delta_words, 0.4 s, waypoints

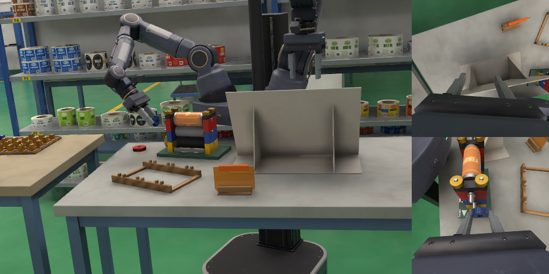R -232 433 1917, 61 76 -23, -36 0 -93, 37. L 274 241 1529, 0 100 0, -85 0 52, 66. Base. Camera 565, -2 26 97, 100 8 0

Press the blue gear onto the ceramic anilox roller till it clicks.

R right 10 up 6 away 17 tipnear 2 cw 3 tipright 4 close 36 L near 1 B500500500
